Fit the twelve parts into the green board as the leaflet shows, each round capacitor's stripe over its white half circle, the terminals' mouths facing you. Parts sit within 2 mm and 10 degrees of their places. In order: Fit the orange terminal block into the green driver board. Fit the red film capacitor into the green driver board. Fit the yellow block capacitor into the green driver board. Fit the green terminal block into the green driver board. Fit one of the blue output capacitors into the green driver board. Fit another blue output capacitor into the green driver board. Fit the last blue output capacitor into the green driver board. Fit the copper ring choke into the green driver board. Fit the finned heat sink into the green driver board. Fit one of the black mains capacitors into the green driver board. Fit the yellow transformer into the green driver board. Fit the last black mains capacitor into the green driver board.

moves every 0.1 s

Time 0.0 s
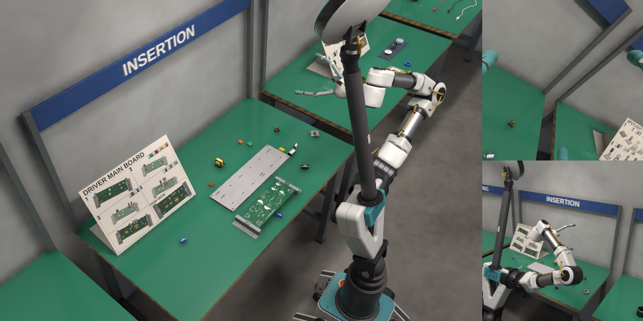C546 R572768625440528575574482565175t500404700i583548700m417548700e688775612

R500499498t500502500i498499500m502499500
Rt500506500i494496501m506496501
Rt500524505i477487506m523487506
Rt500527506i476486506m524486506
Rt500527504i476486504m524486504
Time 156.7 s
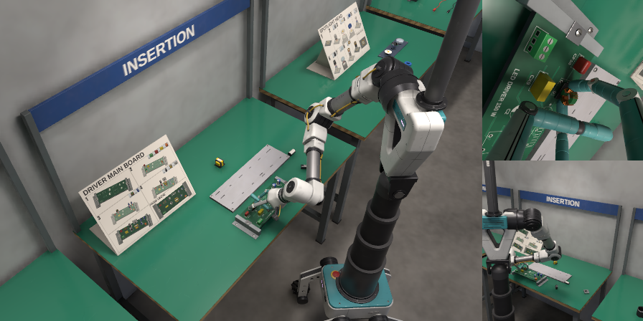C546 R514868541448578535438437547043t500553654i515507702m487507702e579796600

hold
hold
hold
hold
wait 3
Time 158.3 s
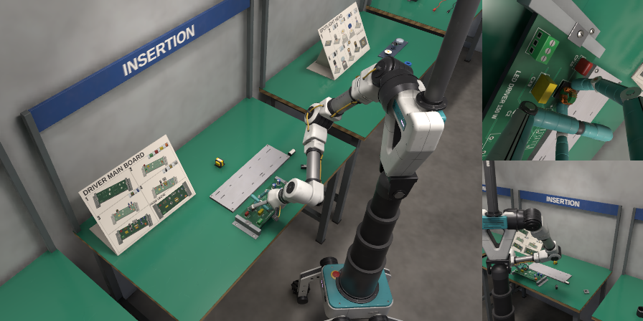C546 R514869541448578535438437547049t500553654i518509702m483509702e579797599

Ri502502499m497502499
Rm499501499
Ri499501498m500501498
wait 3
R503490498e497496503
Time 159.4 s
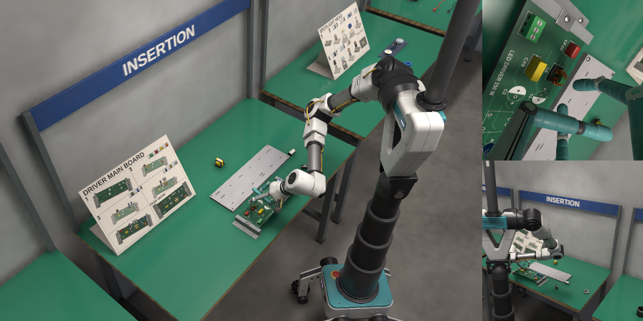C546 R515859544449580533438440550051t500553654i519511700m481511700e579794604

R505465563486505498500e526460577
R505473576484506498500e536448586
R506478581482506497500e543437587
R507482582482507497500e548427583
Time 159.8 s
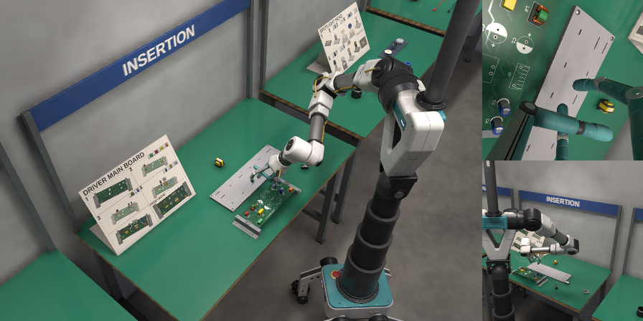C546 R517852567453586521440451564051t500553654i519511700m481511700e589780629

R509485583481507496500
R510488582481508495500
R512491582481508495500
R515493582481508494500
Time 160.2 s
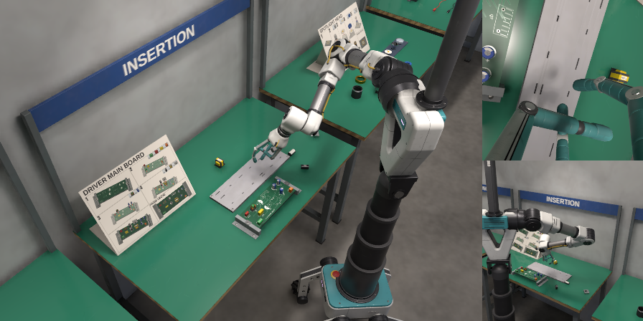C546 R521849593459591507444469577052t500553654i519511700m481511700e605755650

R518495582480508493500
R521496580480509492500
R524496576480509492500
R523495567482509493500
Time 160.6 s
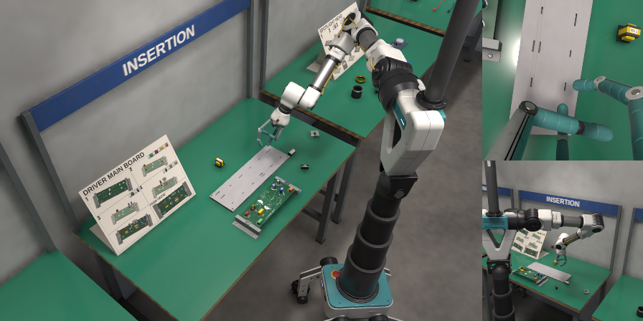C546 R529849617467594490450491586052t500553654i519511700m481511700e616728658

R522495557485508494500
R521496547487507494500
R521498539489506494500
R521499533490505494500
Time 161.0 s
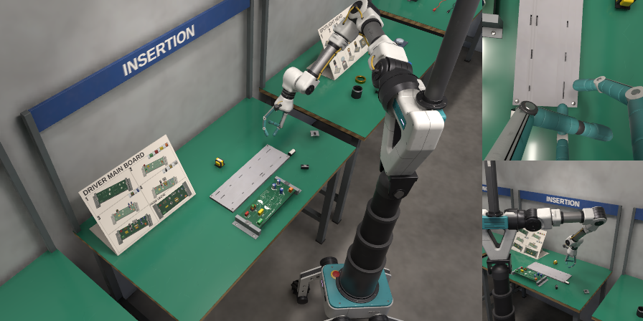C546 R535849632472593479456507590052t500553654i519511700m481511700e620716659

R521498529491505494500
R523498528491505494500
R526498530490505493500
R532499533488506491500
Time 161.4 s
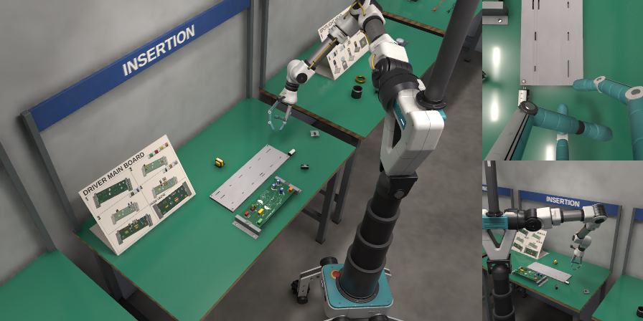C546 R543849642476593471462519591052t500553654i519511700m481511700e621712659

R539500537486507489500
R548500541484508487500
R556501543482509486500
R562505543481509484500
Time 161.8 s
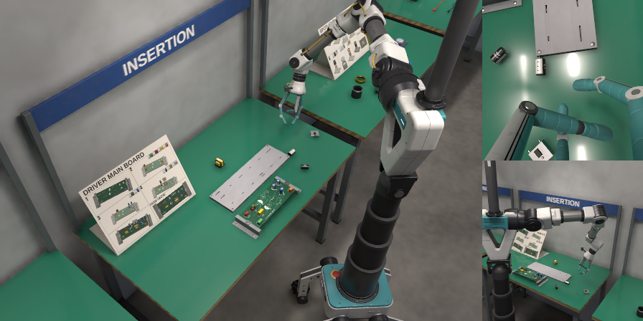C546 R559850655486589457475539589052t500553654i519511700m481511700e623712659

R566509541481509483500
R567514538482508483500
R566519534484508483500
R556523527487506485500
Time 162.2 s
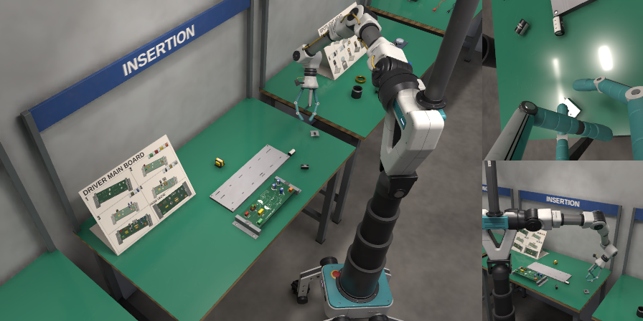C546 R581854666496581441492559581052t500553654i519511700m481511700e619722659

R543526518490505488500
R528526508
R515523499
R507515496
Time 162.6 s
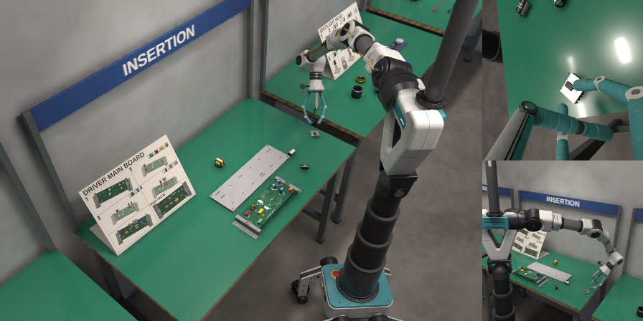C546 R590862669500576435499565576052t500553654i519511700m481511700e614737657

hold
hold
hold
hold
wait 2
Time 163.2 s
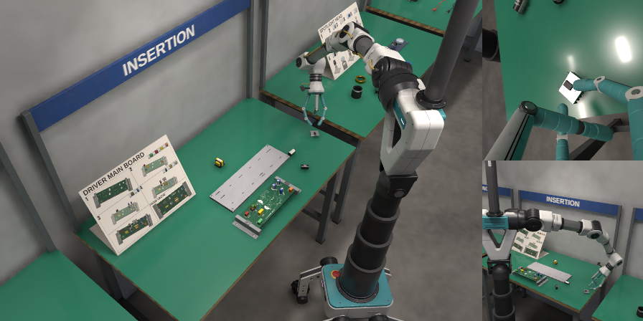C546 R590864668501577436499564577052t500553654i519511700m481511700e614739657

hold
R500498497
hold
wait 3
Ri506503500m494504500
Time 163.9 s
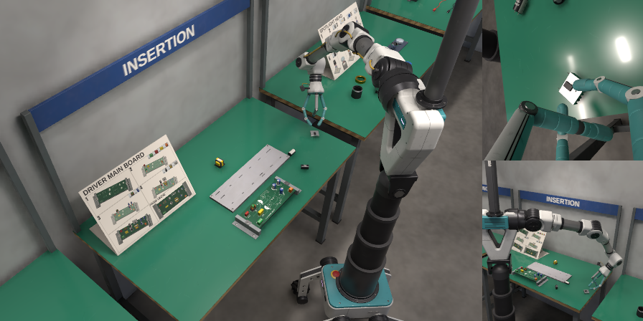C546 R590864668501577436499564577052t500553654i519511700m481511700e614739657

hold
Ri506503500m494504500
Ri506503500m494504500
Ri506504500m494503500
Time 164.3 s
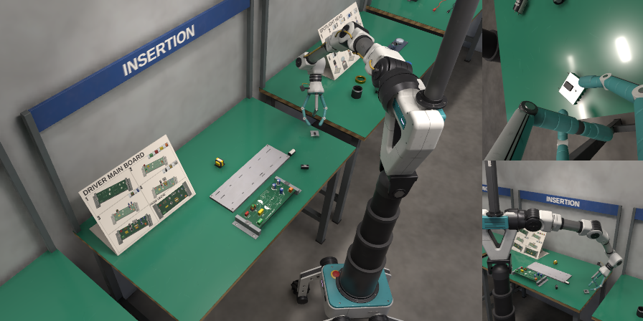C546 R590864668501577436499564577063t500553654i526515700m474515700e614739657

hold
hold
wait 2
R501503495
R502509491
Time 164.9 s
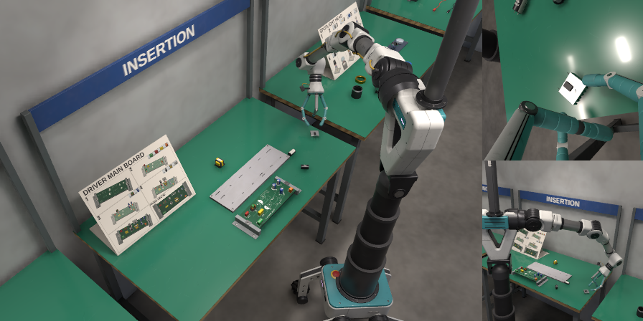C546 R590864668501577436499564577070t500553654i530518700m470517700e614739657

R502517487
R502520486
R502519487
R502515489
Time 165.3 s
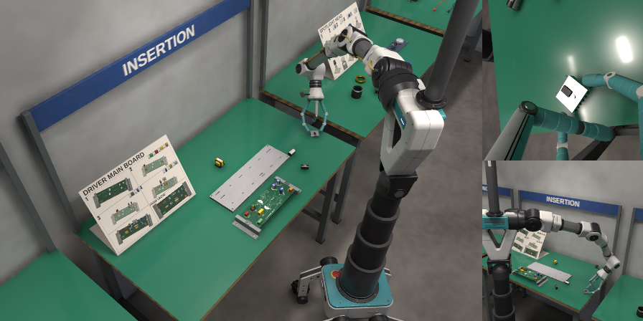C546 R590871664501576435499565576070t500553654i530518700m470517700e613743656

R501509492
hold
hold
hold
hold
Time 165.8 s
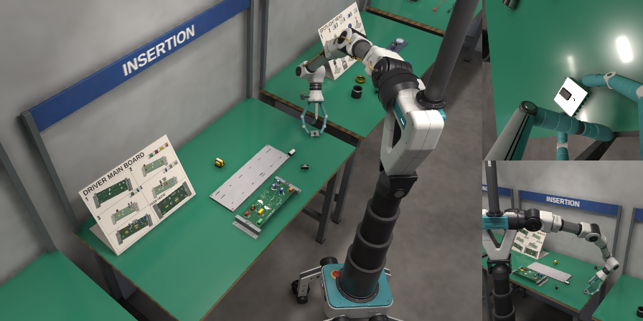C546 R590873663501577436499564577070t500553654i530518700m470517700e613745655

Ri496497502m504498502
hold
Ri495497501m504497501
Ri493496500m507496500
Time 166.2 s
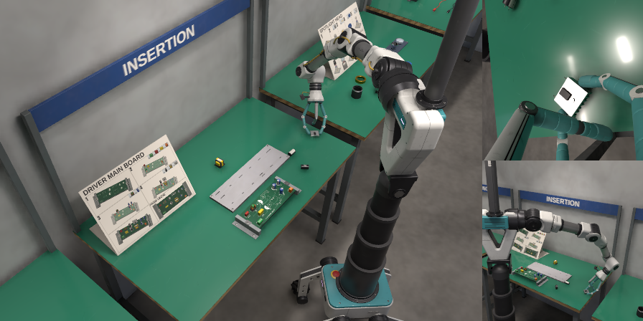C546 R590873663501577436499564577063t500553654i526515702m474515702e613745655

Ri493496500m507496500
Ri493496500m507497500
Ri492497499m509497499
hold
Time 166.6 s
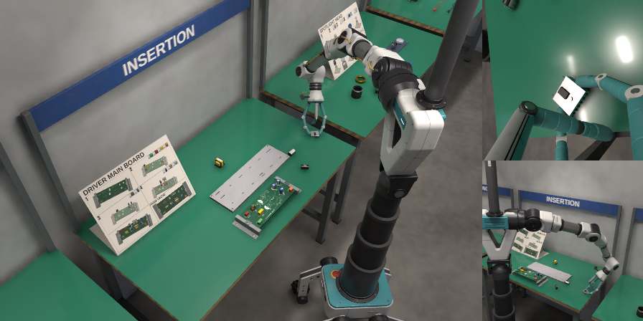C546 R590873663501577436499564577059t500553654i525512703m476512702e613745655

hold
R501490498m508499499
R499480498
R492465500502499502500
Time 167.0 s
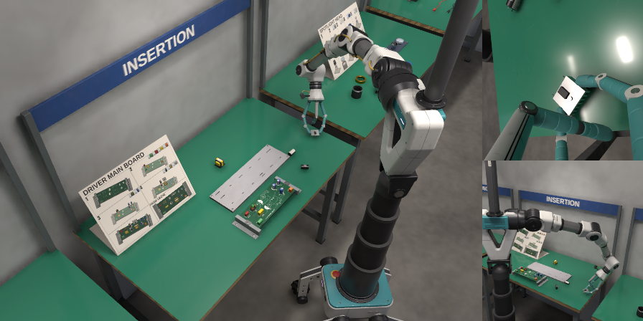C546 R590870663501577436499564577059t500553654i525512703m476512703e613743656

R482453502504498505500
R464451504508497509500
R448454506511496512500
R436462506513495515500
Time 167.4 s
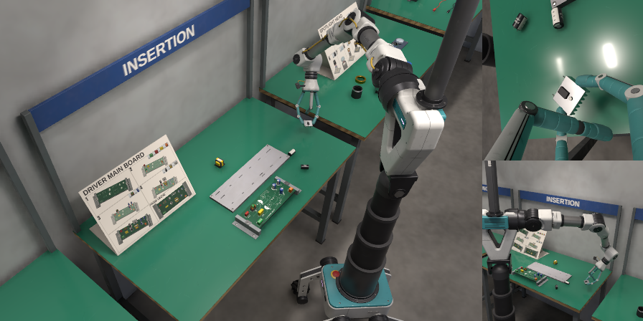C546 R578856665495582443491557582059t500553654i525512703m476512703e617727659

R429469506515494517500
R426475502517493518500
R425481498520493518500
R426487490522492519500
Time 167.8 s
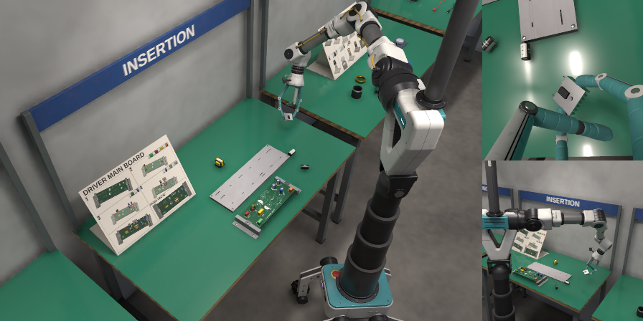C546 R557850668485588456477541588059t500553654i525512703m476512703e619719659

R429491483523492518500
R439494477522492517500
R450496472519493515500
R463497471516494512500
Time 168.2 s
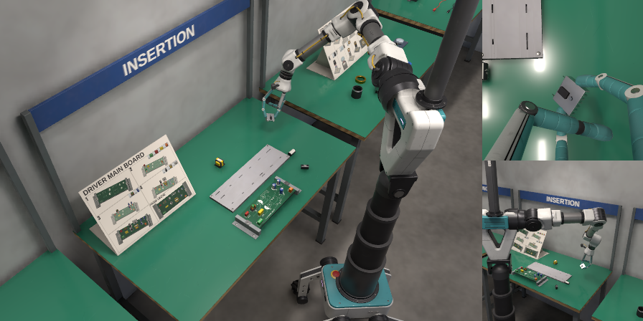C546 R534849663472593478463511592059t500553654i525512703m476512703e620717659

R473497471514495510500
R480498472512496508500
R484498472510496507500
R487498472509496506500
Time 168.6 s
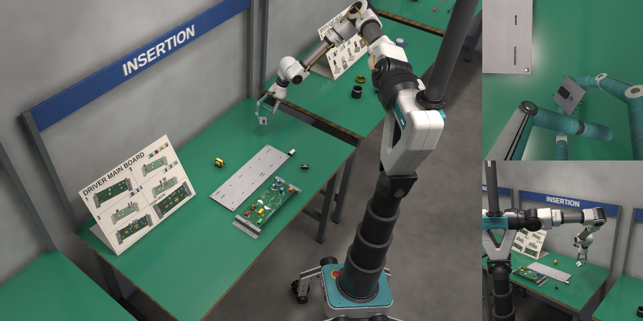C546 R526849656465593488459496591059t500553654i525512703m476512703e619717659

R489498472509496506500
R491499469510496506500
R492499465510496506500
R493499458512496506500
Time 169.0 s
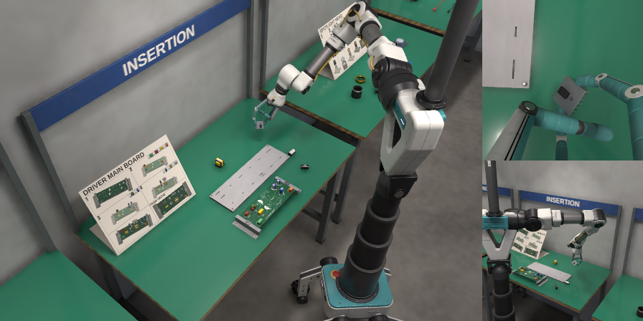C546 R523849649461592496456486588059t500553654i525512703m476512703e619719659

R493499450514495507500
R495499439517495507500
R496499429518494508500
R498499422519494508500e481551492
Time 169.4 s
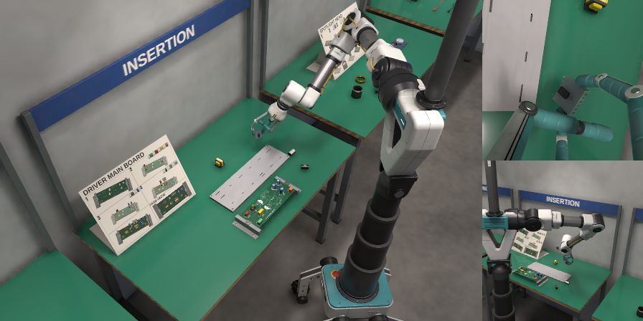C546 R521849629455589511452466581059t500553654i525512703m476512703e617728658

R501499419519495507500
R504499417519495506500
R507500417518495505500
R510503417518496505500
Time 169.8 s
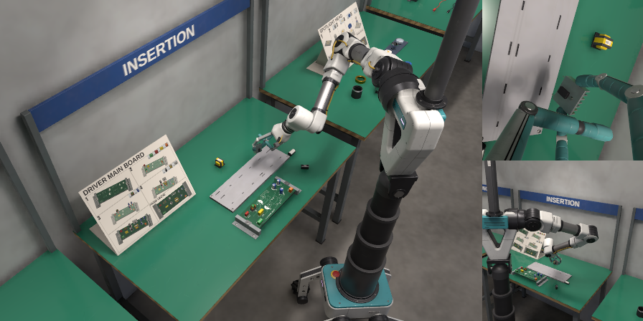C546 R521849605449582525450448569059t500553654i525512703m476512703e609749653

R513505417518496504500e468584453
R514506417518497504500e467584443
R515507417518497503500e467579434
R515510418518497502500e469573426
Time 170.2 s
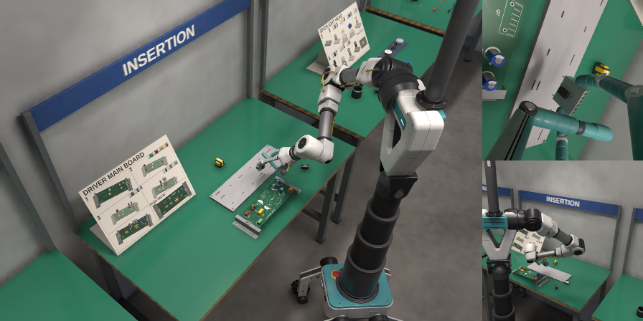C546 R524852580445574538450434556059t500553654i525512703m476512703e598776637

R515513421517497502500e474564423
R513522436513498501500e482549434
R510530454509499501500e491534450
R506532475
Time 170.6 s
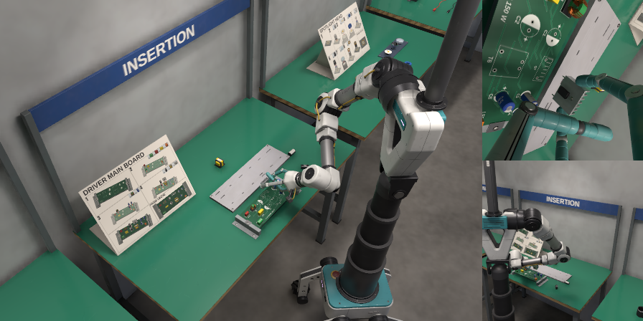C546 R528859561443568547449426545059t500553654i525512703m476512703e591794614

R504529489
R502518497
R502510499500499500500
hold
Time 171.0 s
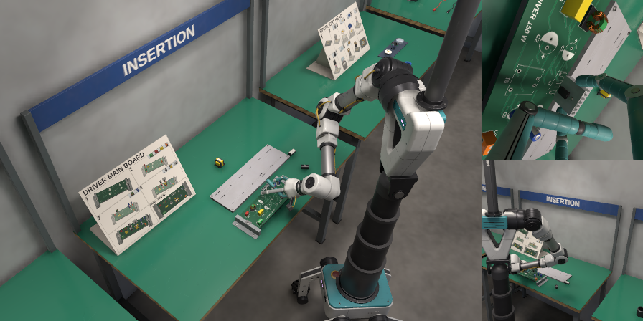C546 R528865559443567547449426544059t500553654i525512703m476512703e591797610

hold
hold
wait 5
R501500500501500501500
R501501500502500502500
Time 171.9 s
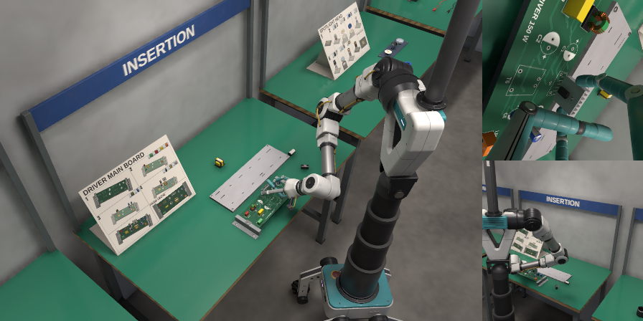C546 R528865559443567547449426544059t500553654i525512703m476512703e591797610

R501503500
R501503500
R500503500
R501502499
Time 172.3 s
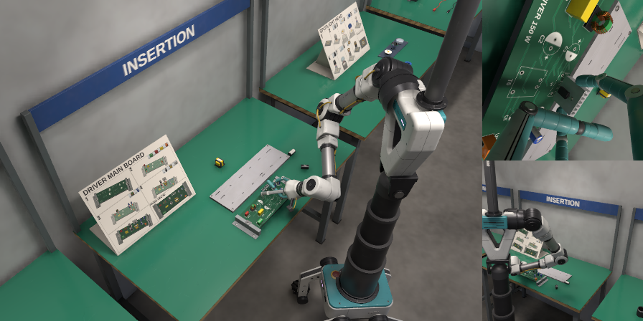C546 R528866560442565548450424542059t500553654i525512703m476512703e592798609

hold
R501500499
hold
hold
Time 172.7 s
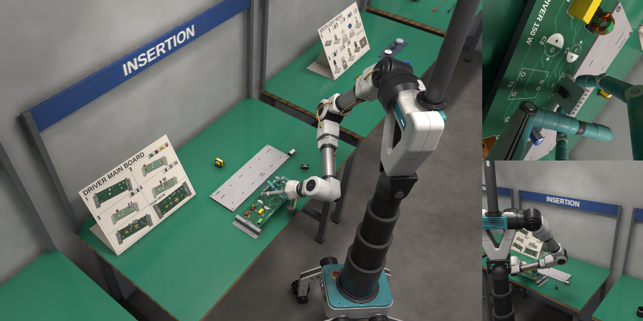C546 R528867560442565548450424542059t500553654i525512703m476512703e592798609

R501501499
R501502499
R501503499
hold
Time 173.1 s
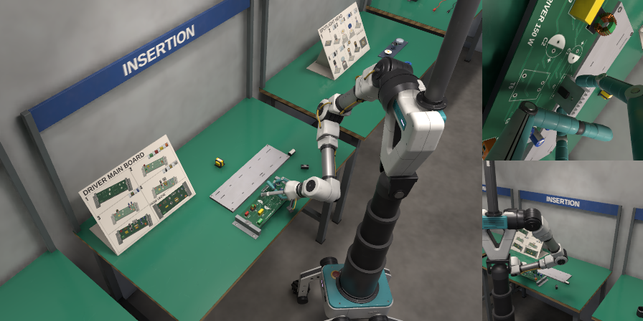C546 R528867560442565548450424542059t500553654i525512703m476512703e592798609

R501501499
hold
hold
Ri507504500m493504500
hold
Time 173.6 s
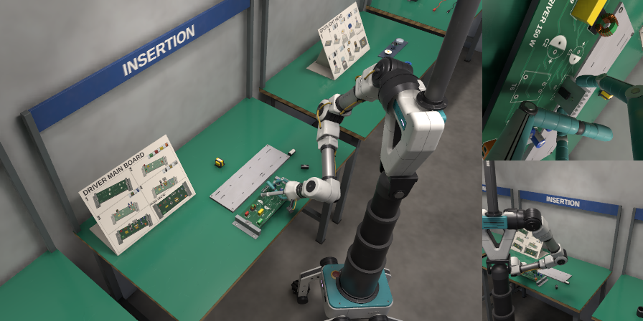C546 R528868560442565548450424542061t500553654i526513703m475513703e592798609

Ri508503500m493503500
Ri502501499m498501499
Ri499501498m500501498
hold
Ri498501498m501500498
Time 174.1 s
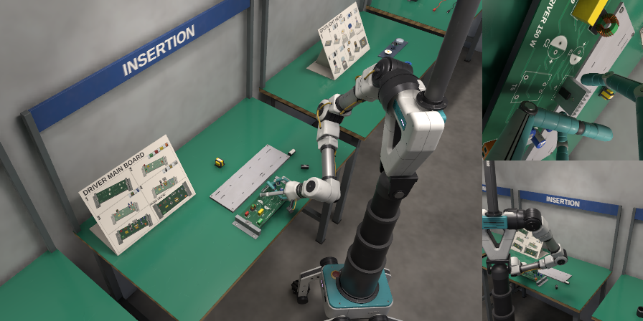C546 R528868560442565548450424542068t500553654i529516700m470517700e592798609

Rm501500499
Rm501500499
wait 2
R503491497
R505481497499500500500e498496506
R504467506495501502500e501488521
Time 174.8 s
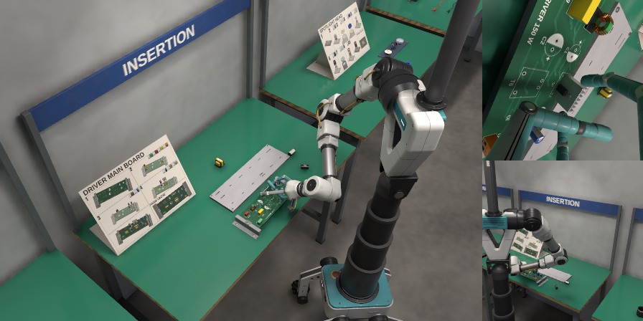C546 R529865559442566548450425543067t500553654i529517700m471517700e592798609

R501458521490503504500e506477538
R495458542483506506500e516461560
R490464559477508508500e526445575
R487472570472510509500e534430582
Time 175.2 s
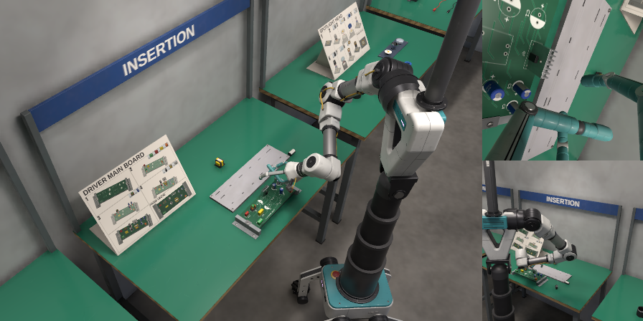C546 R527854572440570539458431559067t500553654i529517700m471517700e596788624

R487478574470511509500e539418580
R489483574468512508500e540409572
R492487572467513506500e538403561
R495490566468512505500
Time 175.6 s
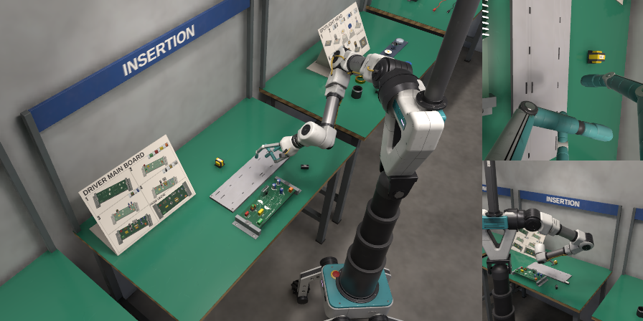C546 R523849595438575522473453584067t500553654i529517700m471517700e608762648

R498493558471511503500
R501496543477508501500e523441520
R502497528484506500500e520463512
R502498516490504500500e518483506
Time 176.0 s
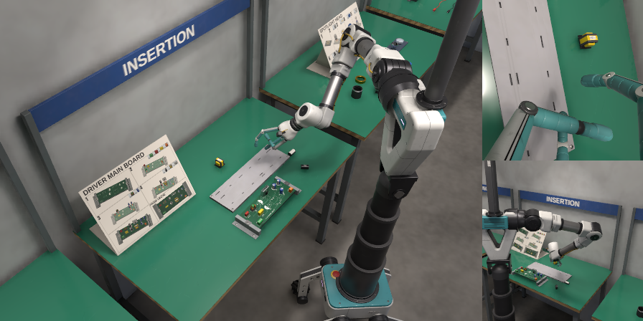C546 R523849607438578509483475595067t500553654i529517700m471517700e616742656

R502498510493503500500e518493503
R501499509494502500500e519497502
R502499510494502500500e520497502
R502499511493503501500e521499501
